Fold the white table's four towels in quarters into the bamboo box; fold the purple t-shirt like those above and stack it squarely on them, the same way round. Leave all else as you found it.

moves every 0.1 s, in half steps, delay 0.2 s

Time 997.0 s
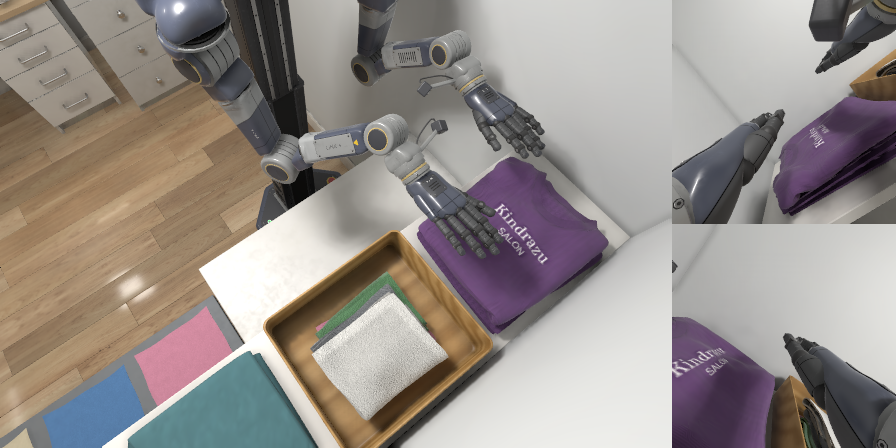C567 R558686327537580453549440437030t556604574i526644597m505653602r482645597l460623585e466712384 L588690374532579447459562567030t556397574i527357597m504347602r483357600l460377585e525719463

R451484533493498494500 L485478509491502496500r499498497
R450486535493498494500 L485478509491504496500
R450488537491498494500 L485480509493504496500
R450488537491498494500 L485482509493502496500r500499498
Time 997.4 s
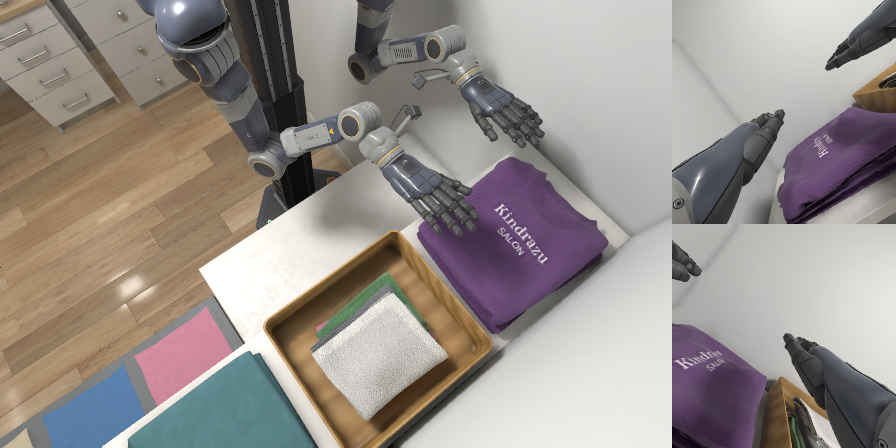C567 R547682334542575449547434441030t556604574i526644597m505653602r482645597l460623585e457716389 L585684376534574442462567564030t556397574i527357597m504347602r482355598l460377585e523719464

R453490534491498494500 L486484507493502496500r500499498
R456494528493498494500 L488486505493502496500r500499498
R466496522495498497500 L490490506495502497500
R478498515 L493494504
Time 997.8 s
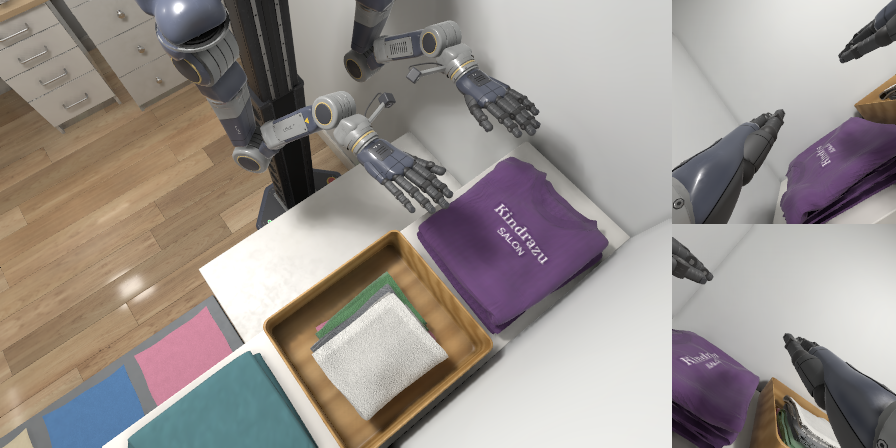C567 R538679341546570445544428446030t556604574i526644597m505653602r482645597l460623585e448718395 L582681377535570438465571561030t556397574i527357597m504347602r482357600l460377585e521719466

R490500508 L496496501498500500500
R495500503500500498500
R498500501
hold
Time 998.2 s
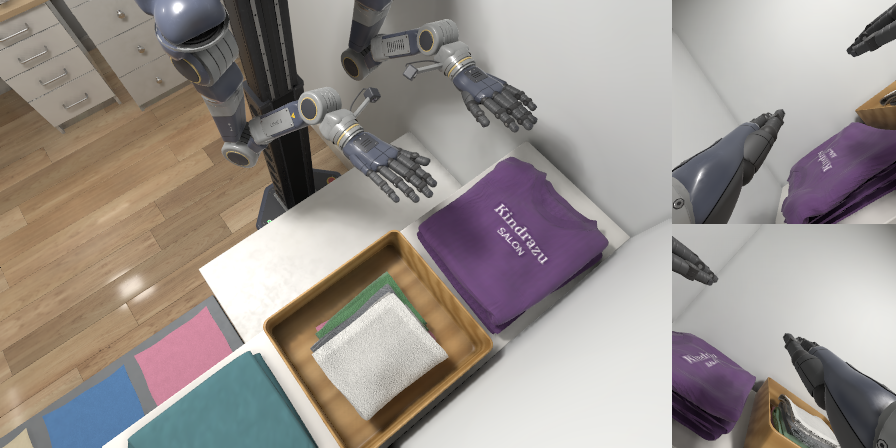C567 R533679344548567444544426449030t556604574i526644597m505653602r482645597l460623585e442719398 L581679377536568436467574559030t556397574i527357597m504347602r482358601l460377585e520719467

hold
B497498500
B491494500
B482488500
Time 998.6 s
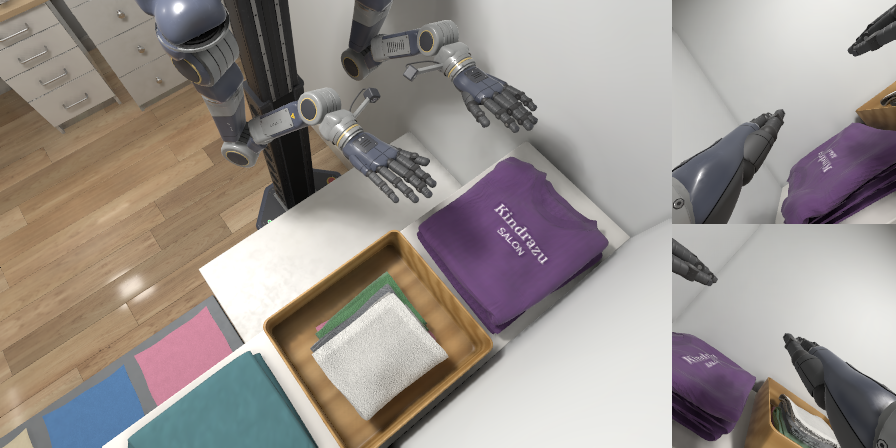C567 R533679344549567444543426448030t556604574i526644597m505653602r482645597l460623585e442719398 L581679377536568436467574559030t556397574i527357597m504347602r482358601l460377585e520719467

B472482500
B464477500
B457473500
B452470500
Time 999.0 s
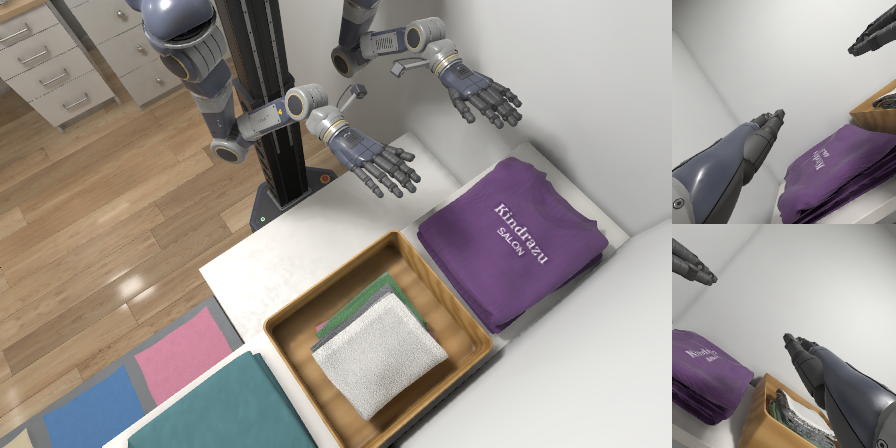C567 R521679349548567444543426448030t556604574i526644597m505653602r482645597l460623585e428719404 L569680382535568436467574559030t556397574i527357597m504347602r482358601l460377585e506719473

B448467500
B447466500
B446465500
B447466500
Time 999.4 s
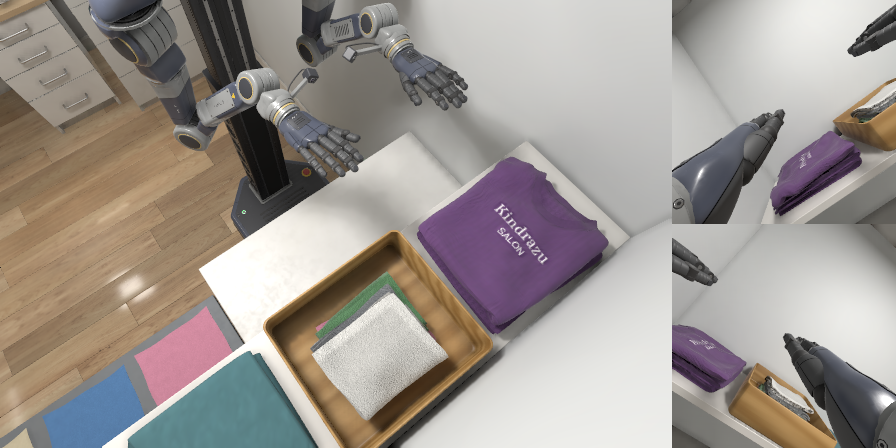C567 R495679359549567444543426449030t556604574i526644597m505653602r482645597l460623585e404719414 L543679393536568435467574559030t556397574i527357597m504347602r482358601l460377585e482719482

B449467500
B453470500
B458474500
B465478500
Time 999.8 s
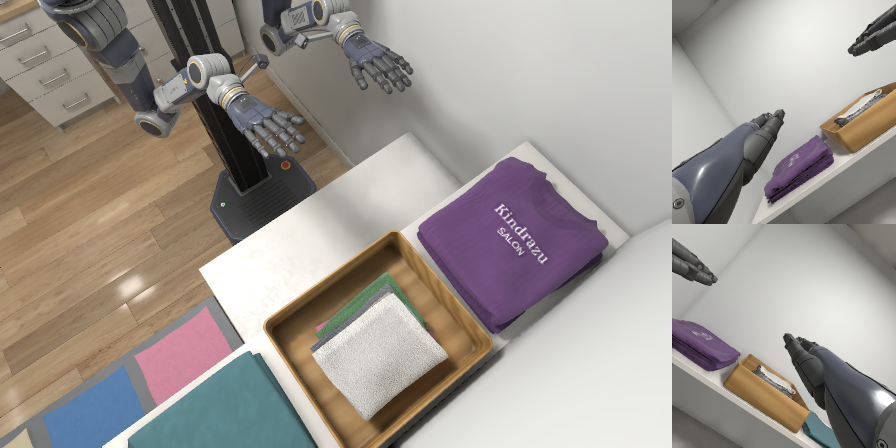C567 R469679369549567444543426449030t556604574i526644597m505653602r482645597l460623585e379719424 L518679403536567435467574559030t556397574i527357597m504347602r482358601l460377585e457719492

B473483500
B482488500
R509502498500500502500 B491494500
hold
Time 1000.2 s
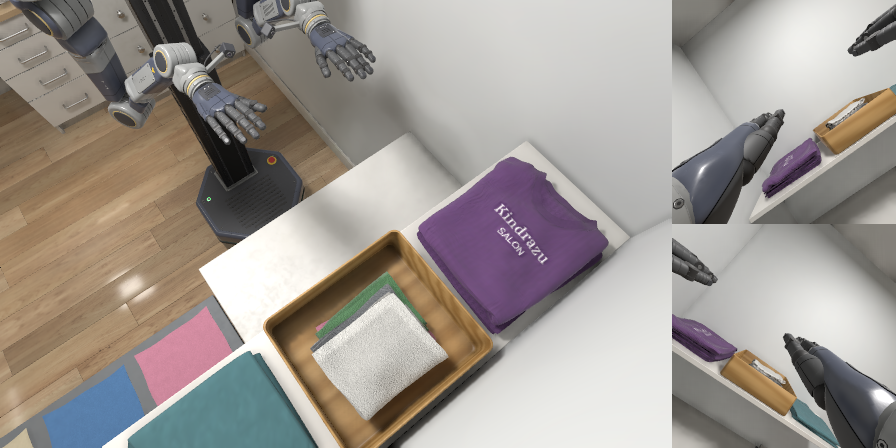C567 R455678375549567444543426449030t556604574i526644597m505653602r482645597l460623585e365719429 L503679409536567435467574559030t556397574i527357597m504347602r482358601l460377585e443719498

hold
hold
hold
hold
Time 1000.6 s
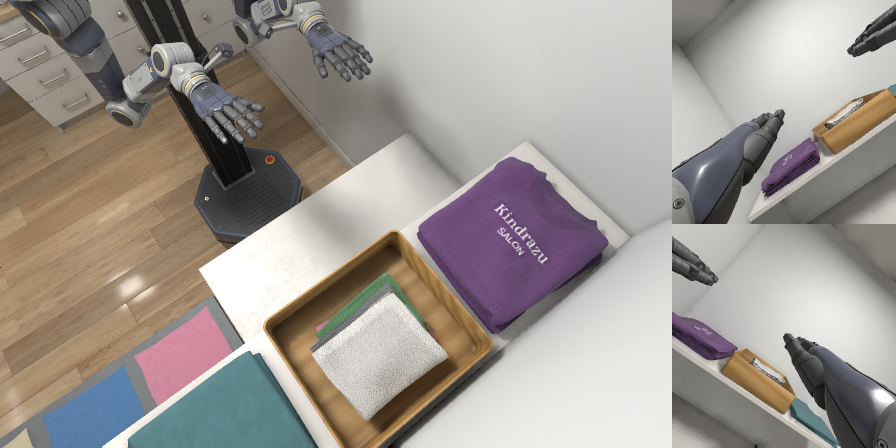C567 R456679375548567444544426449030t556604574i526644597m505653602r482645597l460623585e365719429 L505680408536568436467574559030t556397574i527357597m504347602r482358601l460377585e442719498

Lr500496495
L496498501t504502502i500502503m500501501
Lt519521513i498511511m500508507r501500500l500500501
Lt520550532i496521519m500520516r502510508l502502504
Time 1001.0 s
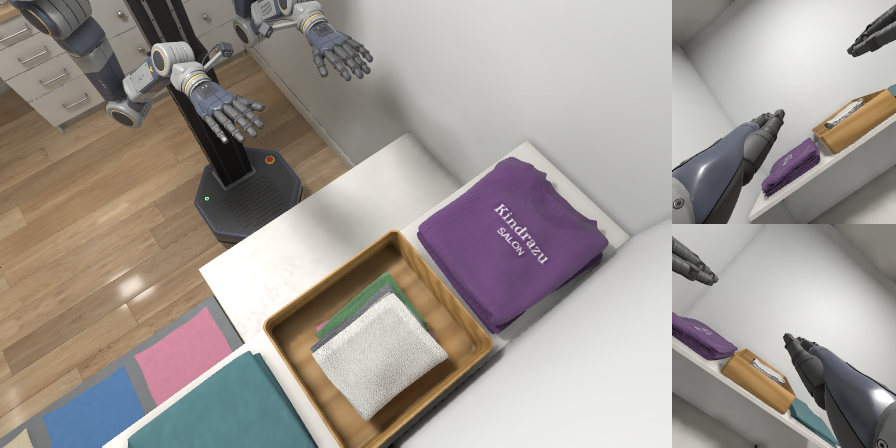C567 R455679375548567444543426449030t556604574i526644597m505653602r482645597l460623585e365719430 L504679409536567435467574559030t556397574i527357597m504347602r482357600l460377585e442719498

Lt496577544i495529521m499533518r503524517l506509511
Lt452590538m499534515r504531518l509515515
Lt445567520i498518509m500526508l508512510
Lt457540502r502514505l505506505
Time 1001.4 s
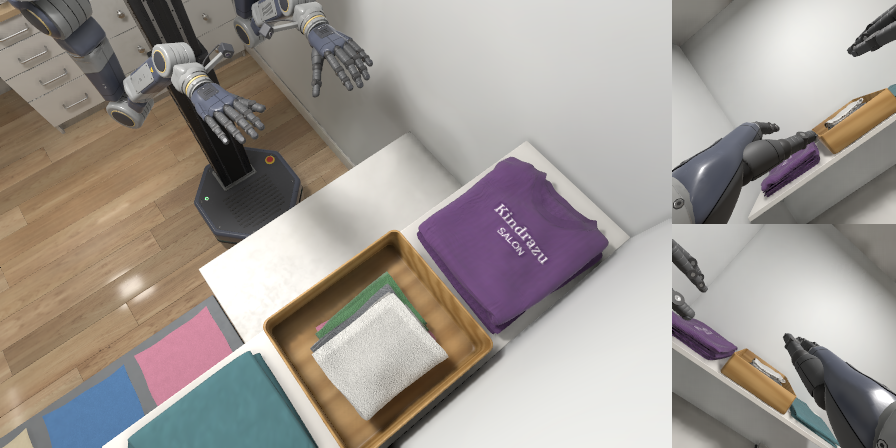C567 R456679375548567444543426449030t556604574i526644597m505653602r482645597l460623585e365719430 L504679408536568436467574559075t560472621i522385620m504380622r486379616l466386595e442719498

R498500501 Ll502503502
Lt491507498l502503502
Rt504497501i500498502m500500501 Ll502503502
Rt520478514i498489512m500493508r501497503l501500501
